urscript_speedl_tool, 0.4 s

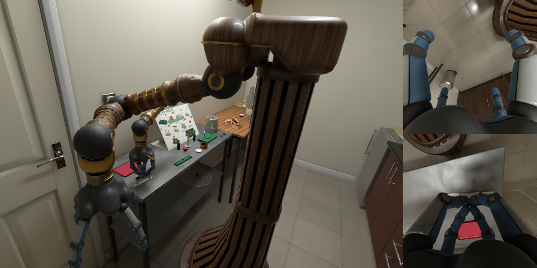R -287 673 944, 0 100 0, -100 0 0, 11, tips 0 -16 177, 14 -3 176, -2 14 177, -15 3 176. L -228 491 407, 0 100 0, 32 0 95, 195, tips 0 110 179, 110 0 179, 0 -110 179, -110 0 179. Base. Camera 731, 3 40 92, 100 -6 0

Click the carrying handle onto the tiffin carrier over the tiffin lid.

speedl(in_tool([-0.001, -0.001, -0.067, 0.00, 0.00, 0.00]), a=5) # right
rq_move(255) # right
set_thumb([0.000, 0.000, 0.000]) # right
set_index([0.002, 0.003, 0.000]) # right
set_middle([0.000, 0.000, 0.000]) # right
set_ring([0.000, -0.003, 0.000]) # right
speedl(in_tool([0.000, 0.000, 0.000, 0.00, 0.00, 0.00]), a=5) # left
rq_move(0) # left
set_thumb([0.000, 0.000, 0.000]) # left
set_index([0.000, 0.000, 0.000]) # left
set_middle([0.000, 0.000, 0.000]) # left
set_ring([0.000, 0.000, 0.000]) # left
set_base([0.000, 0.000, 0.000])
